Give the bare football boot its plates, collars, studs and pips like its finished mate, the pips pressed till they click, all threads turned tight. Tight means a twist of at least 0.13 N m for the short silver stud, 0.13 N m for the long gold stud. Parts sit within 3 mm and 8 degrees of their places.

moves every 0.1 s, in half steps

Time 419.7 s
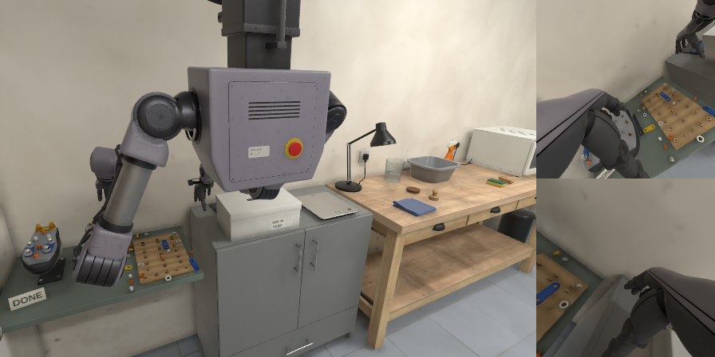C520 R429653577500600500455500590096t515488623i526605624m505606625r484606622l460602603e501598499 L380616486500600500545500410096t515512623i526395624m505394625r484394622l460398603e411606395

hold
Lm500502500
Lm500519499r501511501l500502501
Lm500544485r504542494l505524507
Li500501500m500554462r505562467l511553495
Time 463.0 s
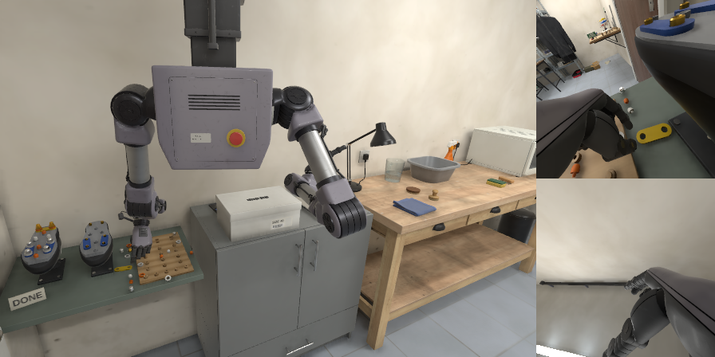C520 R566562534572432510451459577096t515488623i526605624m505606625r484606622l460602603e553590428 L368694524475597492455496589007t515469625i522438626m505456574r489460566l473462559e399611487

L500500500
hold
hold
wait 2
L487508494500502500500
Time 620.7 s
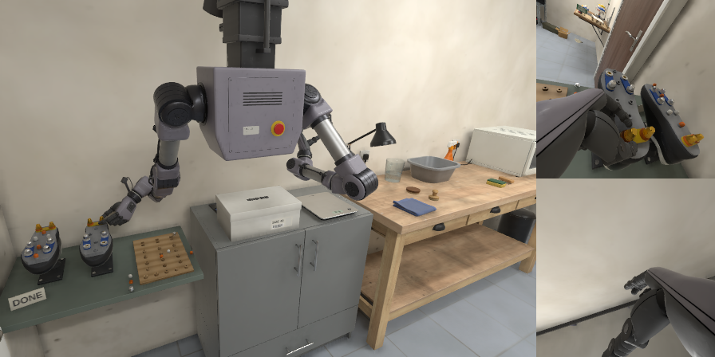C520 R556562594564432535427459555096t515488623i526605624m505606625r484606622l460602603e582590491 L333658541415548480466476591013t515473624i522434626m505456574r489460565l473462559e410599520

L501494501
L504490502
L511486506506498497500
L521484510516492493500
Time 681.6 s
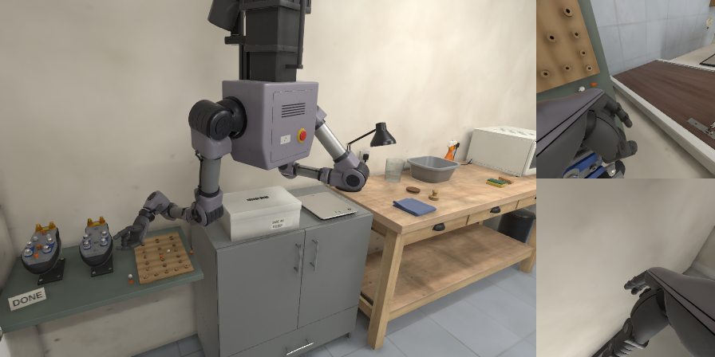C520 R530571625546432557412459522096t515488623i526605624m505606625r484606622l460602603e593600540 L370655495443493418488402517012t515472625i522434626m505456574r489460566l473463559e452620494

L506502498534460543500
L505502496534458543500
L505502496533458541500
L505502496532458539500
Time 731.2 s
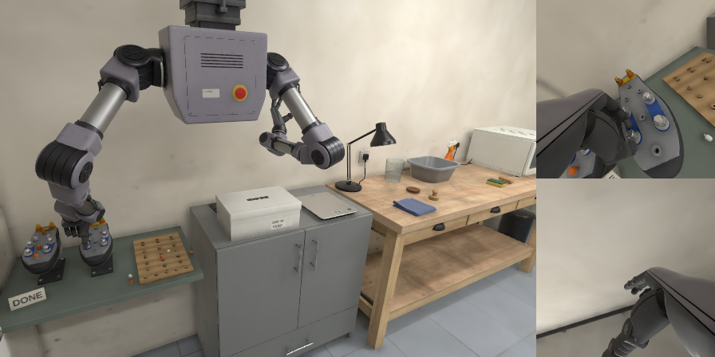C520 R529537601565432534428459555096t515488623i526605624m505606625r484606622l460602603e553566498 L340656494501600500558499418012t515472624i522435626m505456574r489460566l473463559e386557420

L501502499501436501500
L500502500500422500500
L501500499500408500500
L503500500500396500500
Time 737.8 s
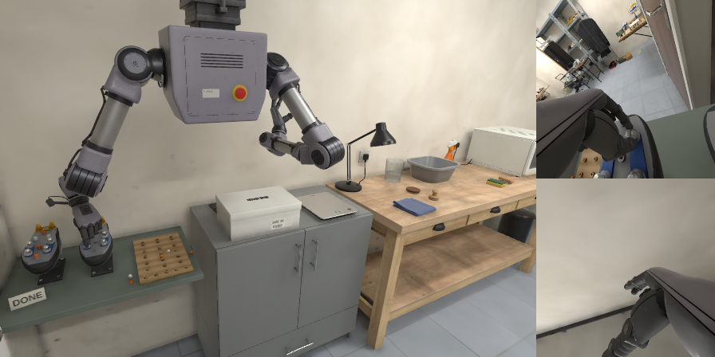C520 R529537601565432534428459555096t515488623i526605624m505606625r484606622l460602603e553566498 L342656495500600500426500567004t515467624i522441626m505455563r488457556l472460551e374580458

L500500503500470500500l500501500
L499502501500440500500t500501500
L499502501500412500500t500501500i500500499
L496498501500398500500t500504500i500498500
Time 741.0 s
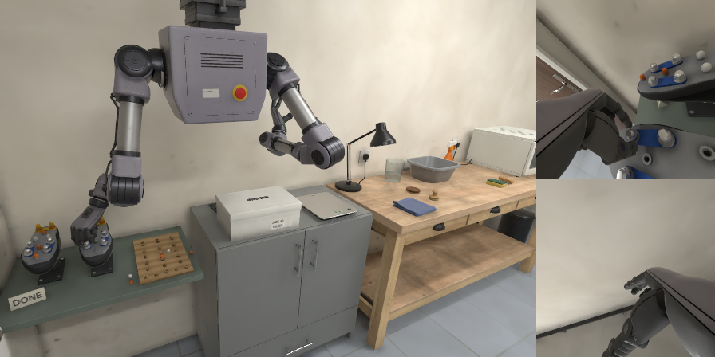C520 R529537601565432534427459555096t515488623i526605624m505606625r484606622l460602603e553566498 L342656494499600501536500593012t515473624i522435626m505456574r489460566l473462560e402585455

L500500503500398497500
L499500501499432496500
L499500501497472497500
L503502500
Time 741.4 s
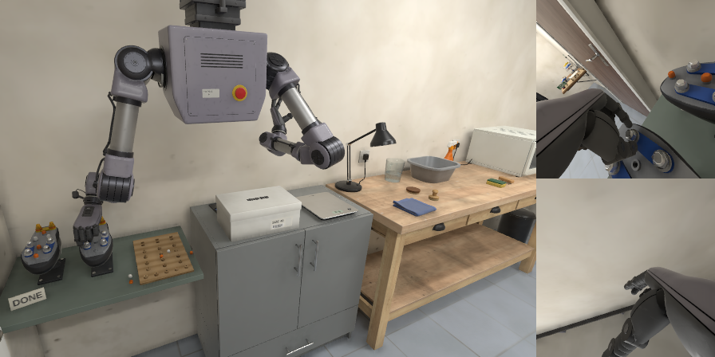C520 R529537601565432534427459555096t515488623i526605624m505606625r484606622l460602603e553566498 L342656494500600500497500600012t515473624i522435626m505456574r489460566l473462560e392586461

hold
L500498500501500499500
hold
L500500500
hold
Lt500499500i500502500
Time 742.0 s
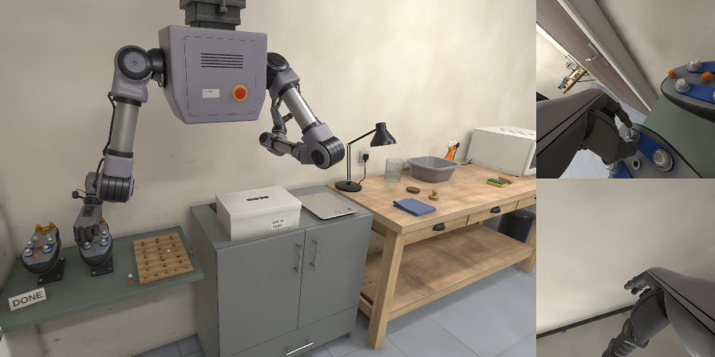C520 R529537601565432534428459555096t515488623i526605624m505606625r484606622l460602603e553566498 L342656495500600500497500600012t515473624i522435626m505456574r489460566l473462560e392586461

Lt500495500i499505500
L501500499i499506500
Lt500495500i499506500
L500500500500502500500t500500499i500502499
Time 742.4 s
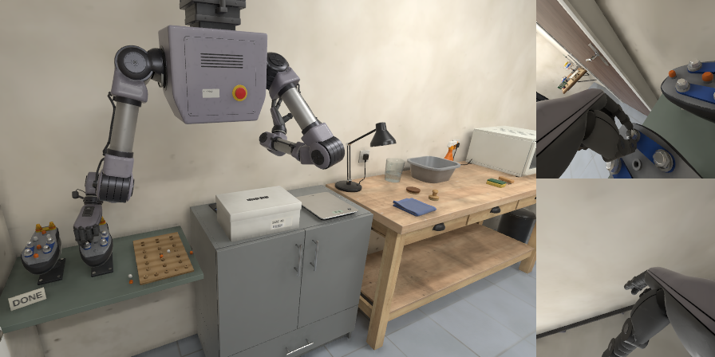C520 R529537601565432534428459555096t515488623i526605624m505606625r484606622l460602603e553566498 L342656494500600500497500600006t515469625i522440626m505456574r489460566l473462560e392586461

L500502500t501495498i500507497l500500499
L500502500500504500500t501489497i499512496m500500497r500500497l500500497
L500500500500524500500t502485496i499515495
L500500500500550500500t502486496m500500497r500500497l500500498
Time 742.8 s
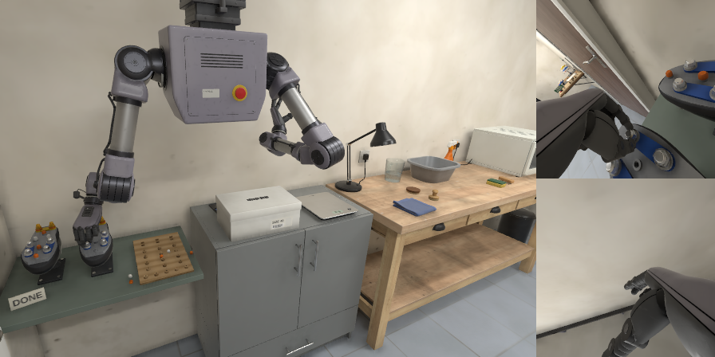C520 R528537601565432534428459555096t515488623i526605624m505606625r484606622l460602603e553566498 L342656494500600500505500600004t514467624i521442626m505456571r489460564l473462557e394586460

L500500497500576500500t502486496m500500497r500500497l500500498
L499500499501598501500i499514494m500500497l500500498
L499500499501606501500m500500497r500500497l500500498
L499500499501608501500
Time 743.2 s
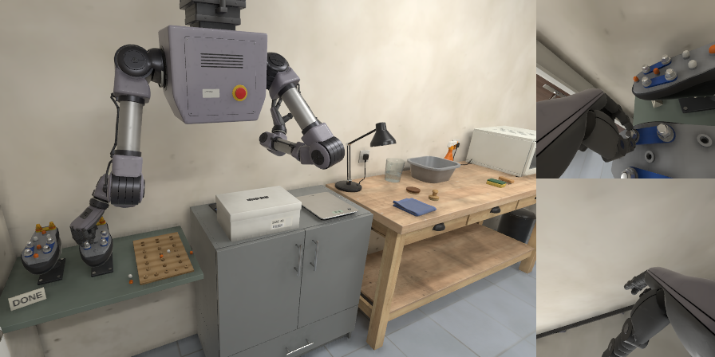C520 R529537601565432534428459555096t515488623i526605624m505606625r484606622l460602603e553566498 L341656494501600500564500576003t514467624i521442625m505456568r489460560l473462555e405583451

L499500499501610501500m500500497r500499497l500499498
L497500500501612501500
L497500500501612501500m500500497r500499498l500499498
L497500500501612501500
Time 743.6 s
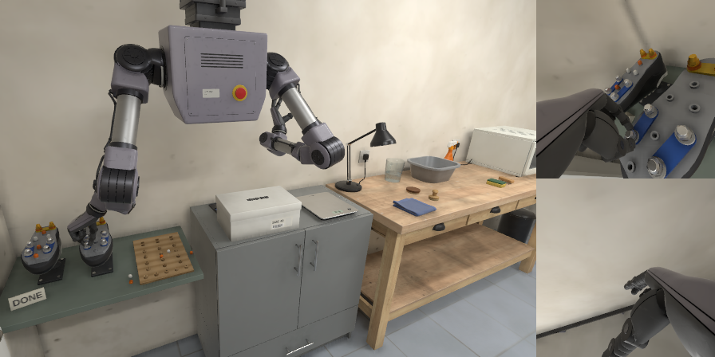C520 R529537601565432534427459555096t515488623i526605624m505606625r484606622l460602603e553566498 L341656494500600499600500506003t514467624i521442625m505456565r488459557l473461553e406573434

L497500500501610499500
L499500501501606499500t503486496i499513495m500499499r500499499l500499499
L499500501501592499500
L499500501501574499500
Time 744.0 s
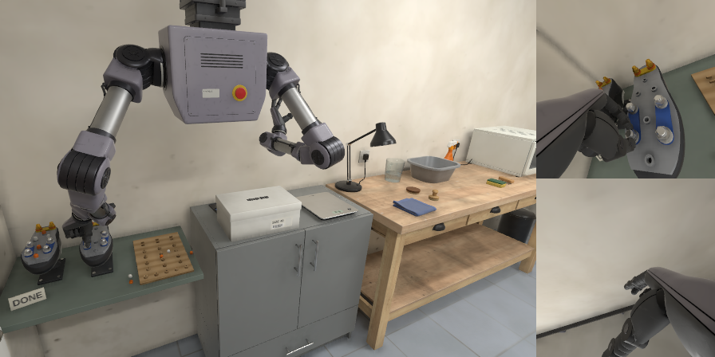C520 R529537601565432534428459555096t515488623i526605624m505606625r484606622l460602603e553566498 L341656494500600499576499435004t514467624i521442625m505455563r488458556l472460551e394562422

L499500501503562500500
L497500500500558500500
L497500500500558500500t502488496i499511496r500499500
L499500501500558500500t501490497i499510497
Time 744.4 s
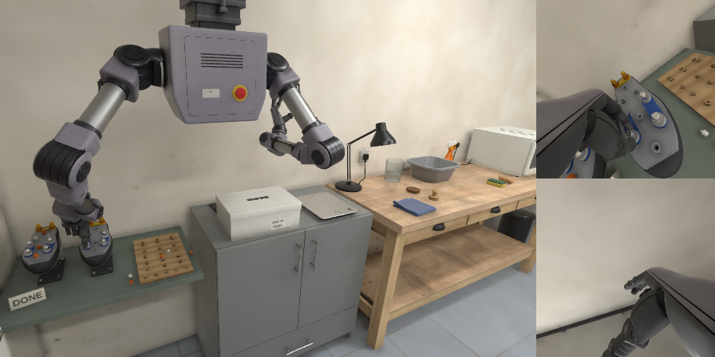C520 R529537601565432534427459555096t515488623i526605624m505606625r484606622l460602603e553566498 L340656494500600500541500409004t515467624i521442625m505455563r488458556l472460551e383556420

L499500501500560500500t502488497i499511496
L499502501499560499500t502486496i499514495
L499500501499562499500
L501500501499562499500
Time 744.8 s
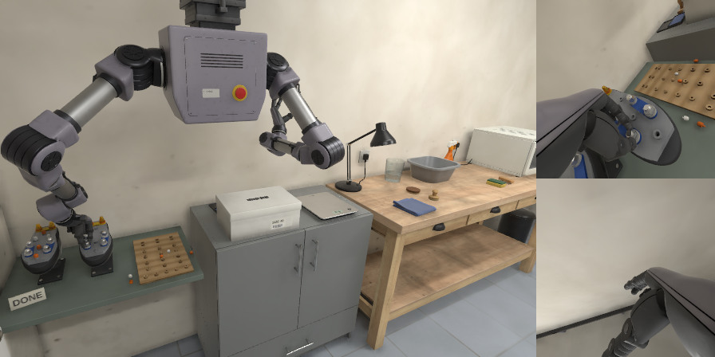C520 R529537601565432534428459555096t515488623i526605624m505606625r484606622l460602603e553566498 L340656495499600500499500400004t516467624i521442626m505455563r488457556l472460551e367549423

L501500501499566499500
L501500501499580499500
L501500504499600499500
L503500503499606499500
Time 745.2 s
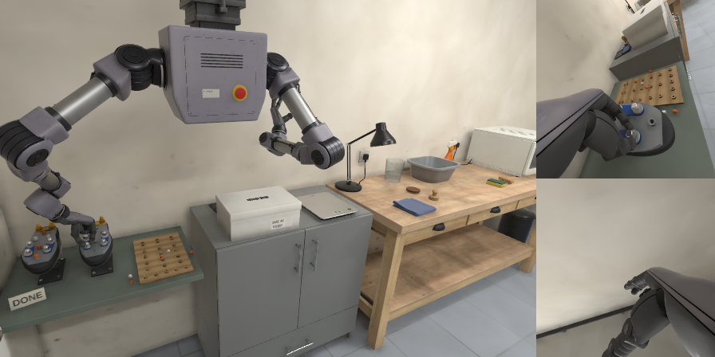C520 R529537601565432534428459555096t515488623i526605624m505606625r484606622l460602603e553566498 L341656495499600500443500418004t515467624i521442626m505455563r488457556l472460551e357550431

L503500503499610499500
L501502501499612499500
L503502500497610500500
L503500500497612500500
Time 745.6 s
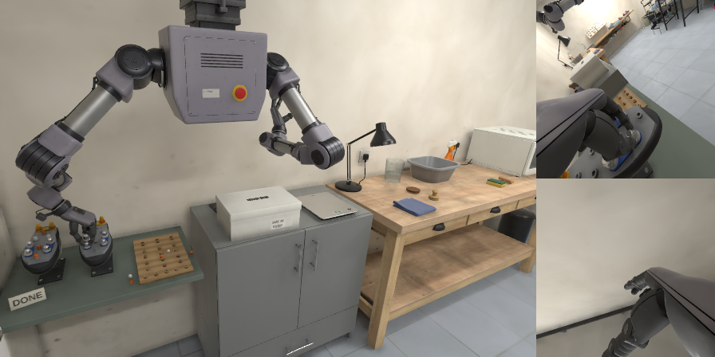C520 R529537601565432534428459555096t515488623i526605624m505606625r484606622l460602603e553566497 L341656495500600502404500473004t515467624i521442626m505455563r488457556l472460551e360564443

L501500499496612501500
L501502499497610503500
L501500499497604503500
L500500500496570501500
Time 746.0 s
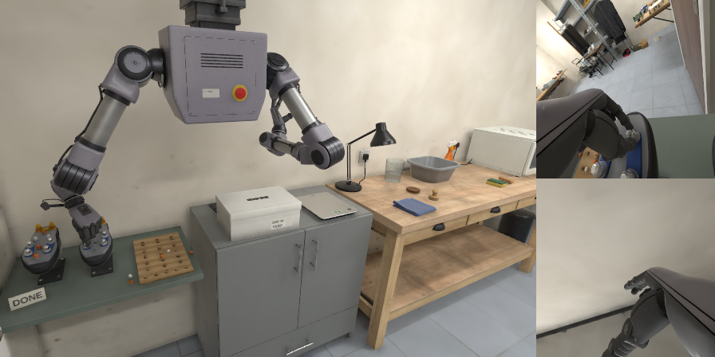C520 R529537601565432534428459555096t515488623i526605624m505606625r484606622l460602603e553566497 L342656495500600502419499559004t515467624i521442626m505455563r488457556l472460551e371578456

L500500503496528501500
Lt500487496
hold
L499500501
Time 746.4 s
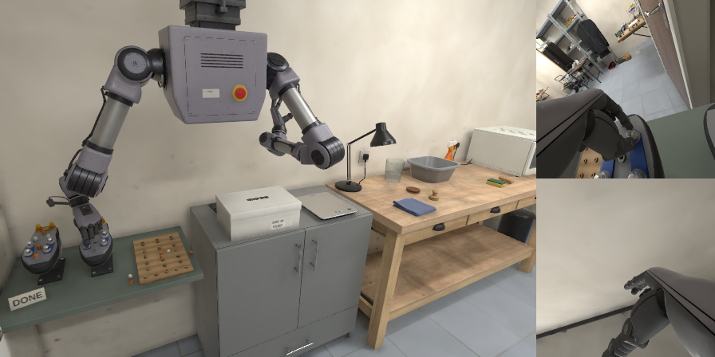C520 R529537601565432534428459555096t515488623i526605624m505606625r484606622l460602603e553566498 L342656495501600501427500569003t514467624i521442626m505455563r488457556l472460551e374580458

hold
hold
hold
Lt502490497i499510496
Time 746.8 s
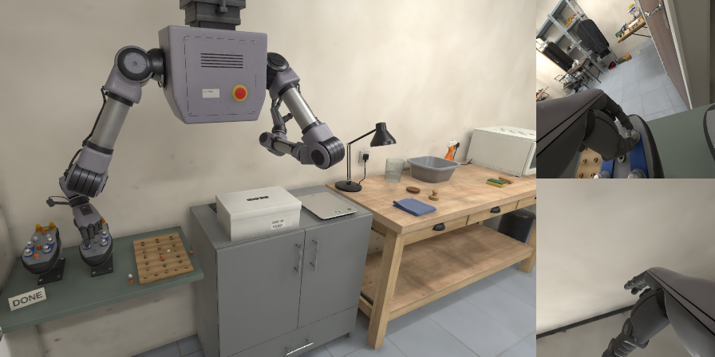C520 R529537601565432534428459555096t515488623i526605624m505606625r484606622l460602603e553566498 L342656495500600500427500568003t514467624i521442626m505455563r488457556l472460551e374580458

L500500503500496500500t501497499i500504499
L500500503500486500500t500501500i500499500
L499500501500470500500
L499502501500440500500t500501500
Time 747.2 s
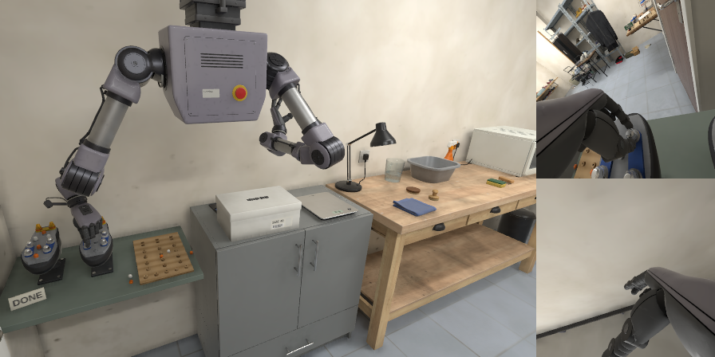C520 R529537601565432534427459555096t515488623i526605624m505606625r484606622l460602603e553566498 L342656495500600500417500556006t514468624i522439626m505455563r488457556l472460551e372579457

L499502501500410500500t500501500i500500499
L497500500500398500500t500503500i500499499
L497498500501394499500t500506500i500495499m500501503r500501503l500501502
L497498500503396500500t501504500m500500506r500501505l500501504
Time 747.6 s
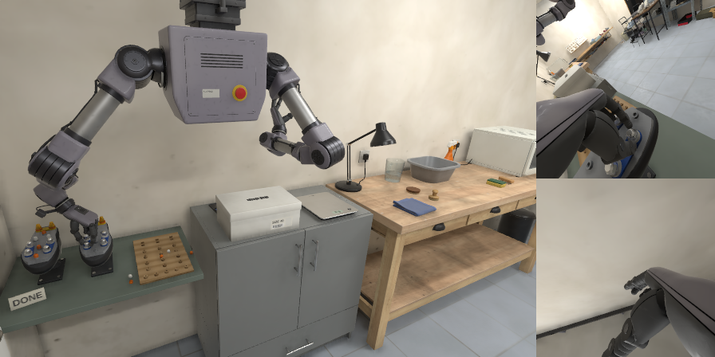C520 R529537601565432534427459555096t515488623i526605624m505606625r484606622l460602603e553566498 L341656496500600500401499485012t514472624i522436625m505456565r488458558l472461552e361567446

L496498499503394500500t501501500i500497500m500500506r500501505l500501504
L497500497501396499500m500500506r500501505l500501505
L497500497501396499500i500501500m500501505r500501505l500501504
L497500497501394501500m500501504r500501504l500501503
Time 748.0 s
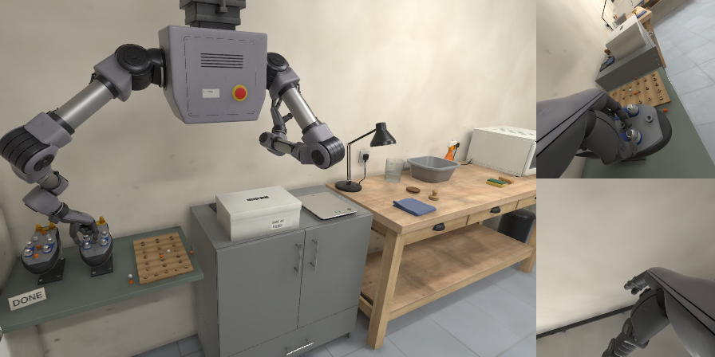C520 R529537601565432534427459555096t515488623i526605624m505606625r484606622l460602603e553566498 L340656496500600499440499420012t515472624i522435625m505456572r489459564l473462558e357553433

L499500496501400501500
L500502494501416501500l500500501
L501502496501428501500
L501500499501436501500
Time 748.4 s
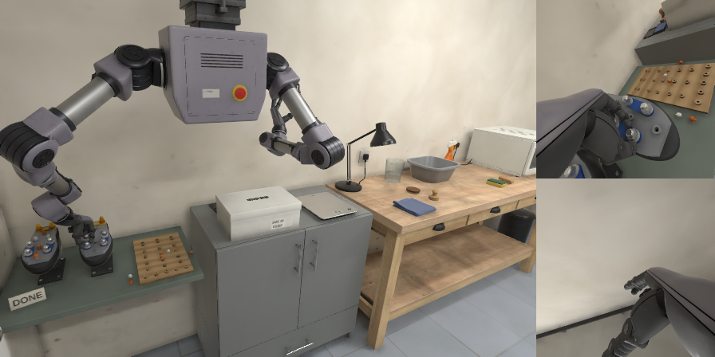C520 R529537601565432534427459555096t515488623i526605624m505606625r484606622l460602603e553566498 L340656495500600499496499400012t515472624i522435625m505457574r489460566l473462559e364548424

L501500499501440501500
L501500499501442501500
L501500499501440501500
L501500499500440503500
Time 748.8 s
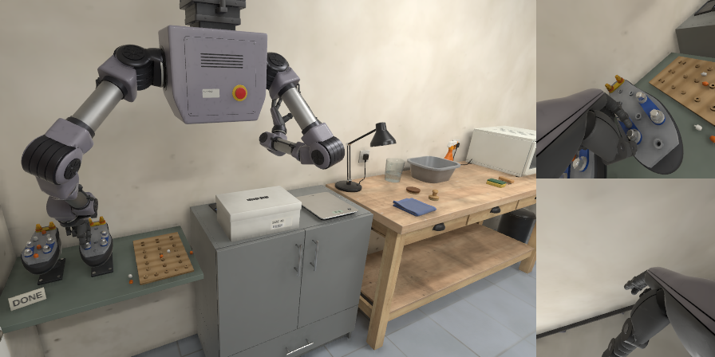C520 R529537601565432534428459555096t515488623i526605624m505606625r484606622l460602603e553566498 L340656495501600499539499408012t515472624i522435625m505457574r489460566l473462559e380555420

L504502499500440503500
L503502500500438503500
L501502499501434501500
L501500499501422501500
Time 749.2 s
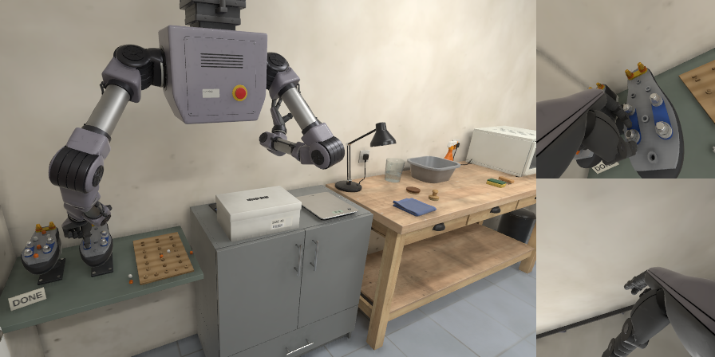C520 R529537601565432534428459555096t515488623i526605624m505606625r484606622l460602603e553566498 L340656494501600500572499430012t515472624i522435625m505457574r489460566l473462559e392561421

L501500499500406500500
L503500500500398500500
L503500500499396501500
L503500500499398501500
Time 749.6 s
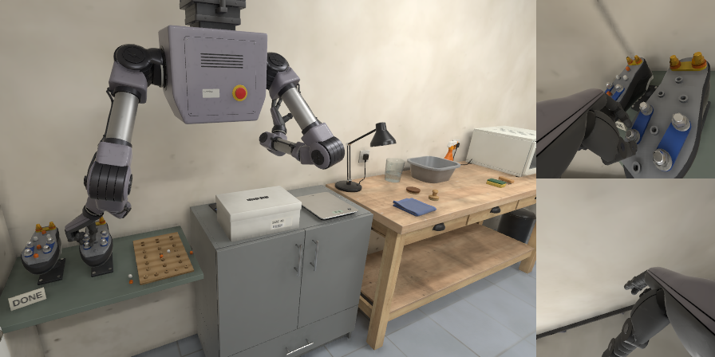C520 R529537601565432534428459555096t515488623i526605624m505606625r484606622l460602603e553566498 L341656494500600500600500505012t515472624i522435625m505457574r489460566l473462559e405571431

L503500500500396500500
L503500500499398499500
L504500501499394499500
L504502504499394499500
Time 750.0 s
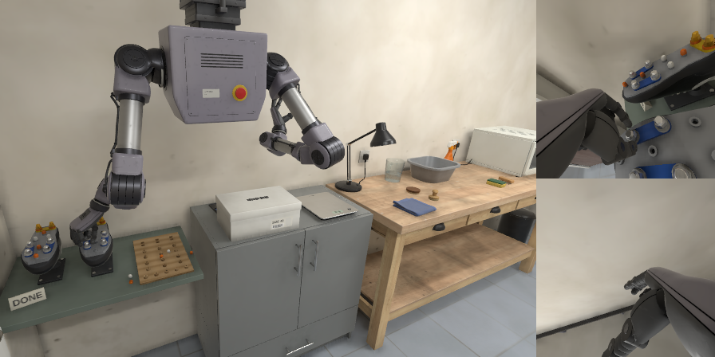C520 R529537601565432534428459555096t515488623i526605624m505606625r484606622l460602603e553566498 L341656494500600501569499573012t515472624i522435625m505457574r489460566l473462559e406582447

L503502503499396499500
L501500501497396497500
L500500503497400497500
L500498503497430497500
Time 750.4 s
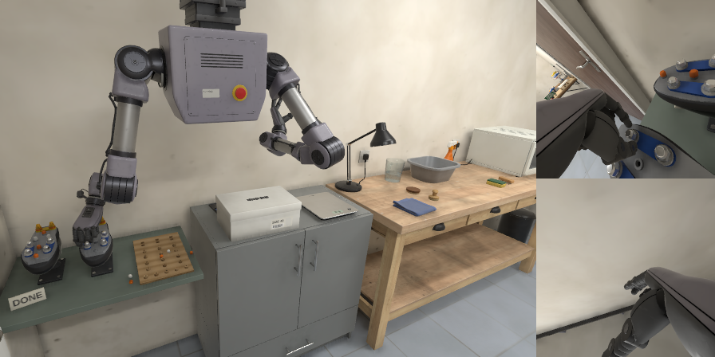C520 R529537601565432534427459555096t515488623i526605624m505606625r484606622l460602603e553566498 L342656494499600500510500600012t515472624i522435625m505457574r489460566l473462559e395586460

L501498501500470497500
L503500500500494497500
hold
hold
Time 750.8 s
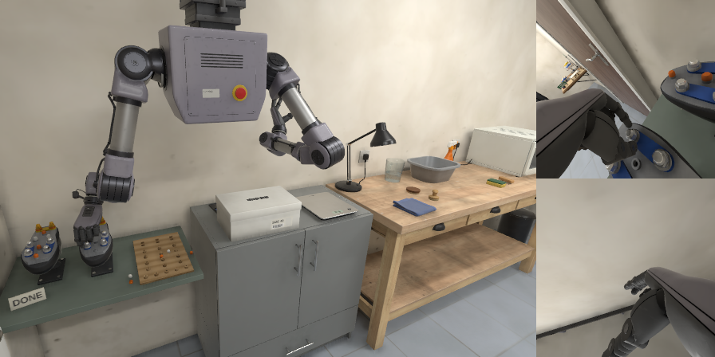C520 R529537601565432534427459555096t515488623i526605624m505606625r484606622l460602603e553566498 L342656495500600500497500600012t515472624i522435625m505457574r489460566l473462559e392586461

hold
Li500499500
Lt500496500i500503500
hold
L500502500500502500500t500496500
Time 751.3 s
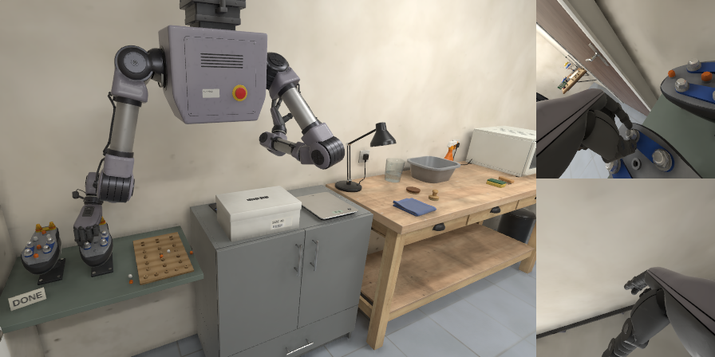C520 R529537601565432534428459555096t515488623i526605624m505606625r484606622l460602603e553566498 L342656495500600500497500600008t515469624i522437625m505457574r489460566l473462559e392586461

Lt500496500i500503500
L500500500500506500500t500501500i499503500
L500500497500528500500t501500500i500499500
L500500497500556500500t501494498i500504498m500500499r500500499l500500499
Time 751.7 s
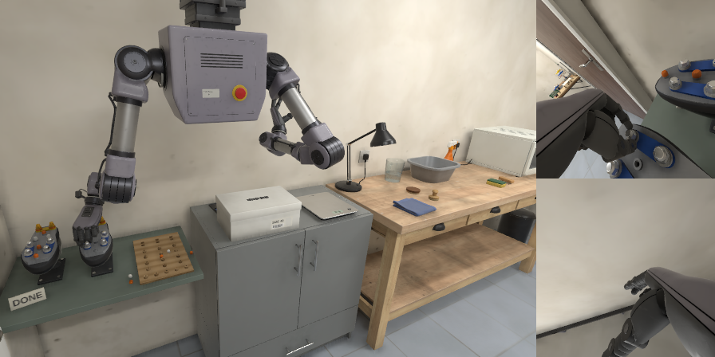C520 R528537601565432534428459555096t515488623i526605624m505606625r484606622l460602603e553566498 L342656494500600500512500599007t515469624i522439625m505457574r489460566l473462559e394586461

L500502497500578500500t501489497i499509497m500500497r500500497l500500497
L499500496501594501500t501486496i499512496
L499500496501602501500m500500497r500500497l500500498
L497500497500602500500m500500497r500500497l500500498
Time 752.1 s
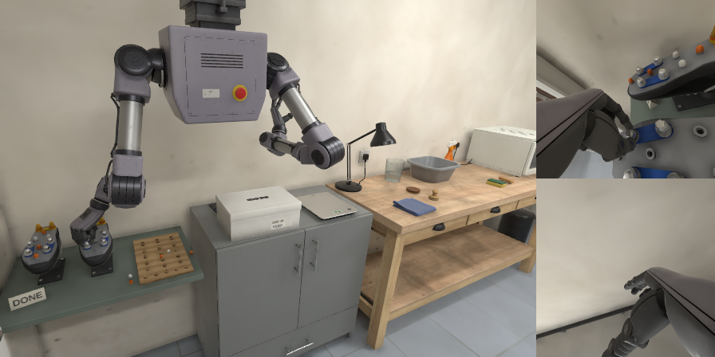C520 R529537601565432534428459555096t515488623i526605624m505606625r484606622l460602603e553566498 L341656494501600500572499570003t515467624i521441624m505457570r489460562l473462556e405583451

L497500497500600500500t501487496m500500497l500500498
L497500497501600501500t502487496m500500497r500500497l500500498
L496500499501602501500m500500497l500499498
L496500499501602501500m500500497r500499497l500499498
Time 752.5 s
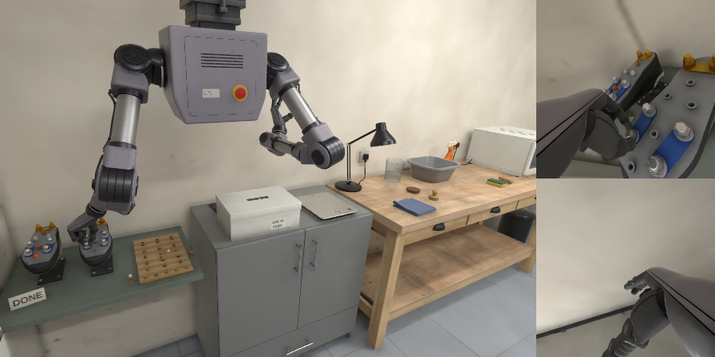C520 R529537601565432534427459555096t515488623i526605624m505606625r484606622l460602603e553566498 L341656494501600499600500503003t515467624i521442624m505456566r488459559l473462554e407574435

L497500500501600501500
L496500501503602500500m500499498r500499498l500499498
L496500501501600499500
L496500501501596499500
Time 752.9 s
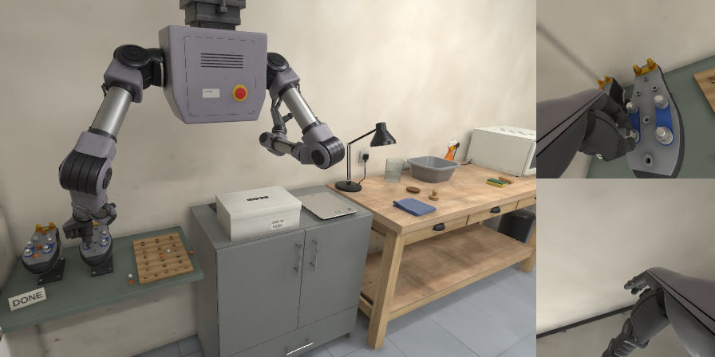C520 R529537601565432534427459555096t515488623i526605624m505606625r484606622l460602603e553566498 L341656494500600499582499443003t515467624i521442624m505456564r488458557l472461552e396563423

L496500501501584499500m500499499r500499499l500499499
L496500501501568499500
L496500501500562500500
L496500501500560500500
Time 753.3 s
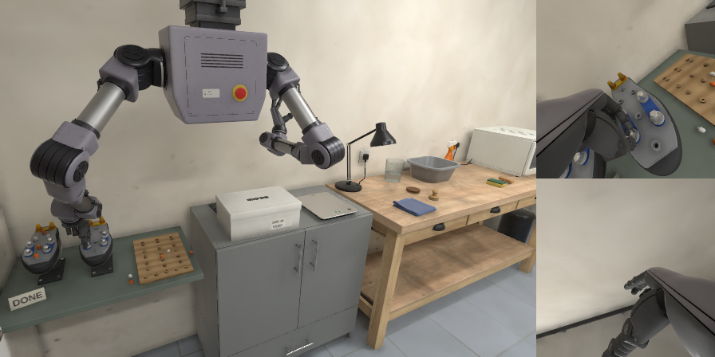C520 R529537601565432534427459555096t515488623i526605624m505606625r484606622l460602603e553566498 L340657494500600499536499407004t515467624i521442624m505455563r488457556l472460551e384557420

L497500503500558500500
L497500503500560500500
L499500501499562499500
L499500501499566499500
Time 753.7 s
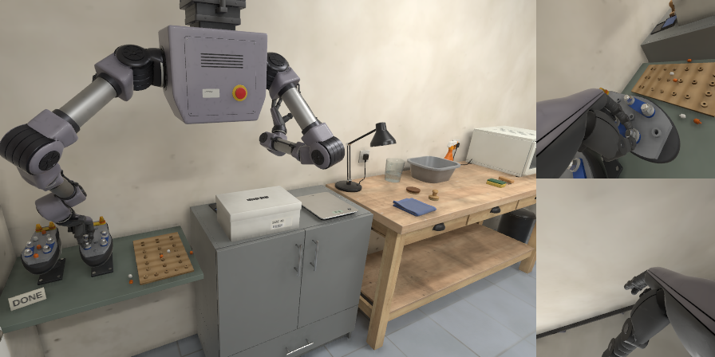C520 R529537601565432534428459555096t515488623i526605624m505606625r484606622l460602603e553566498 L340657495499600499492499400004t516466624i522441624m505455563r488457556l472460551e367549422

L500500503500572497500
L499500504500560497500
L499498504500534497500
hold
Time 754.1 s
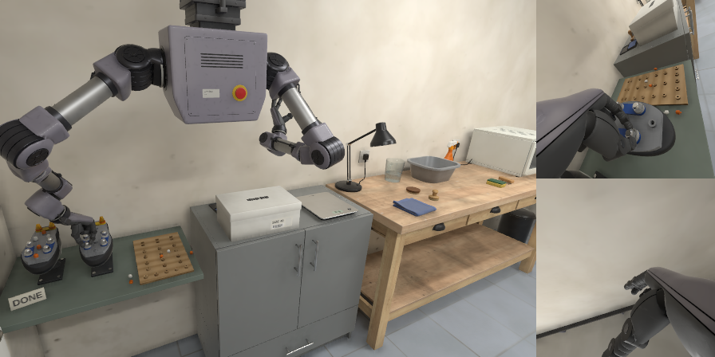C520 R529537601565432534428459555096t515488623i526605624m505606625r484606622l460602603e553566498 L341656495499600500459500409004t516466624i522441624m505455563r488457556l472460551e358548428

hold
Lt499490497i499508497
L500500503500496500500t500496499i500503499
L499500501500484500500t500501500i500499500
L499500501501472499500
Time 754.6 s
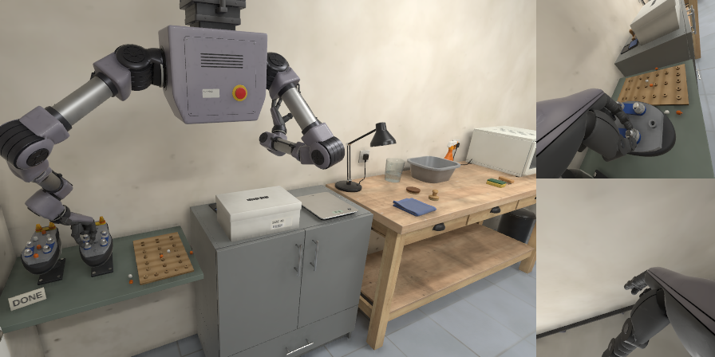C520 R529537601565432534428459555096t515488623i526605624m505606625r484606622l460602603e553566498 L340656495499600500463499407005t516467624i522440625m505455563r488457556l472460551e358548428

L499500501500458500500i500499500
L499502499500444500500t500501500i500499500
L500502497500438500500t500501500i500498500
L500500497500438500500t501501500
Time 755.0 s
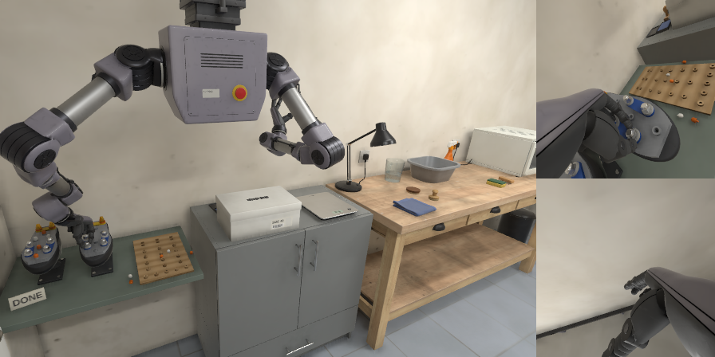C520 R529537601565432534427459555096t515488623i526605624m505606625r484606622l460602603e553566498 L340657495500600499499499400008t516469624i522438625m505455563r488457556l472460551e366549423

L500498500501438501500
L501500499501438501500
L503502500501440501500i500501500
L503502500501438501500t500501500m500500501r500500501l500500501
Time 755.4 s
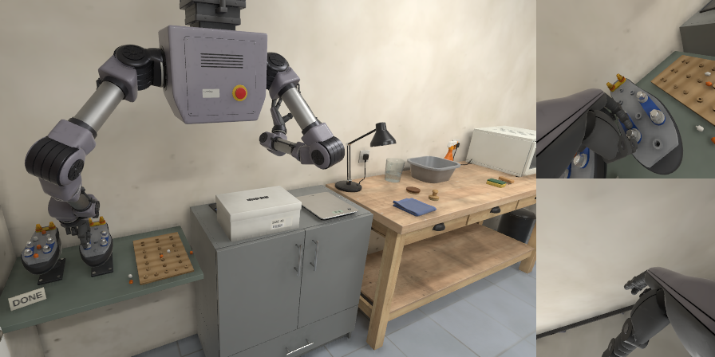C520 R529537601565432534428459555096t515488623i526605624m505606625r484606622l460602603e553566498 L340656494501600499542499409009t517470624i522438625m505455563r488457556l472460551e383556420

L503502500501436501500t499502500i500499500m500501505r500502505l500501504
L501502499499436501500m500501505r500501505
L500500500500426500500i500498501m500500506r500501505l500501504
L500500500501408501500i500498501m500500505r500501505l500501504
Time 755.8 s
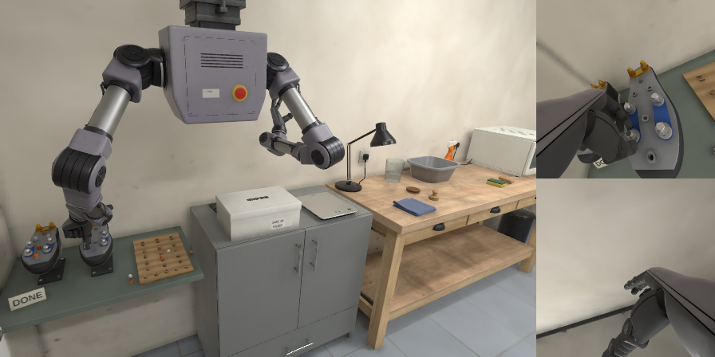C520 R529537601565432534428459555096t515488623i526605624m505606625r484606622l460602603e553566498 L340656494501600499580499440011t516472624i522436625m505456569r488459561l473461555e394562422

L501500499501420501500m500501505r500501504l500501504
L501500501500460500500r500501503l500501503
hold
L499500499m500500501r500500501
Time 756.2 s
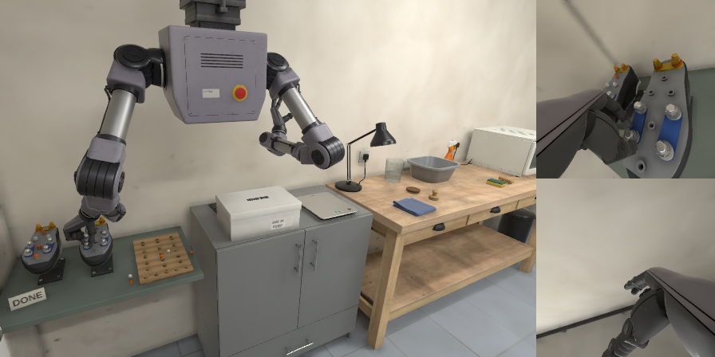C520 R529537601565432534428459555096t515488623i526605624m505606625r484606622l460602603e553566498 L340656494500600500596500473011t516472624i522435626m505457573r489460565l473462559e401568427

hold
hold
hold
L501500499500476500500t500497500i500504500
L501500499500456500500t499496500i499505500
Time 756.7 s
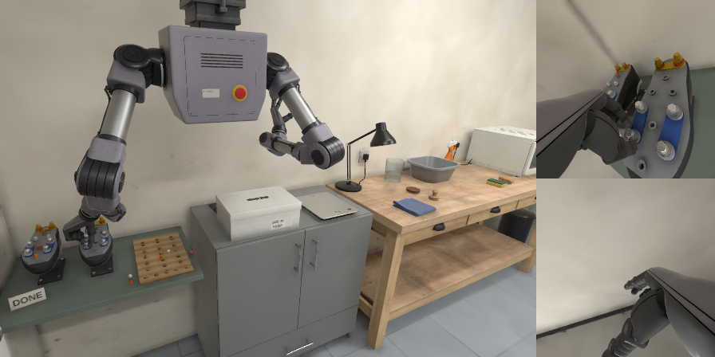C520 R528537601565432534428459555096t515488623i526605624m505606625r484606622l460602603e553566498 L340656493500600500598500479010t516471624i522436626m505457574r489460566l473462559e402569428

L503500503500466500500t499496500i499505500
Lt500496500i500506500
Lt500501500i500502500
L500500500499506501500t501489497i499511496m500500499r500500499l500500499
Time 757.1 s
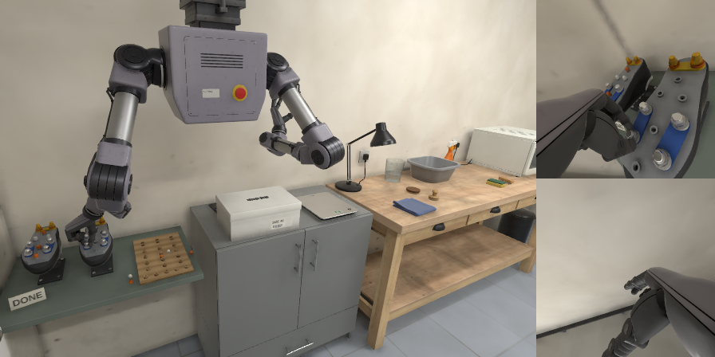C520 R529537601565432534428459555096t515488623i526605624m505606625r484606622l460602603e553566498 L341656494500600500600500494006t515469625i522440626m505457574r489460566l473462559e405571431

L500500500499530501500t502477491i498522489m500500497r500500497l500500497
L499500499500556500500t504469487i498529484
L497500500500574500500m500500497r500500497l500500498
L497500500500582500500m500500497r500500497l500500498
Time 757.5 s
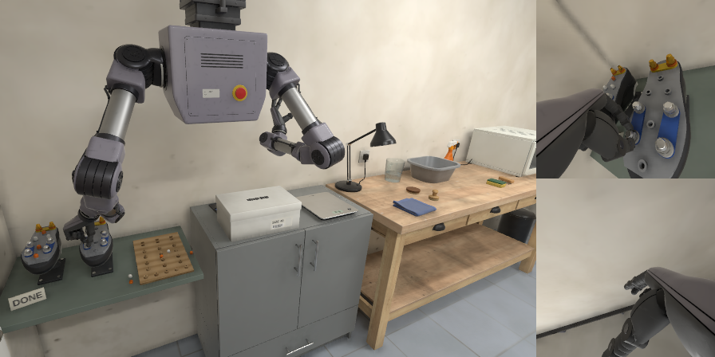C520 R529537601565432534427459555096t515488623i526605624m505606625r484606622l460602603e553566498 L341656494500600499592500460002t513467624i521443625m505456571r489460563l473462556e399566425

L499500499501582499500m500500497l500500498
L499500499501578499500m500500497r500500497l500500498
L497500500500574500500
L497500500500568500500t505470487m500500497r500499497l500499498
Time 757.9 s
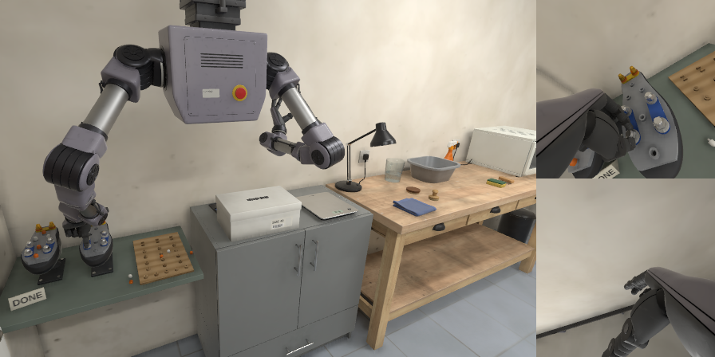C520 R529537601565432534427459555096t515488623i526605624m505606625r484606622l460602603e553566498 L340656494500600500556500417003t515467624i521443625m505456567r489460559l473462554e388559421

L497500500500562500500
L500500500500560500500t503470487m500500497r500499498l500499498
L500500500500562500500
L500500500499558499500
